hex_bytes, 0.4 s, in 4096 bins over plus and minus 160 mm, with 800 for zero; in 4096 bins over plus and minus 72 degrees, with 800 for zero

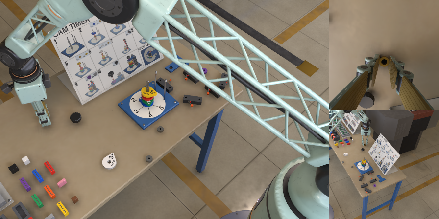R -393 1034 714, 0 100 0, -32 0 95, 24. Camera 1860, 4 80 59, 100 -5 0

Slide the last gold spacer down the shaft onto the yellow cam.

7357EB6AA8017FE7F2EBC
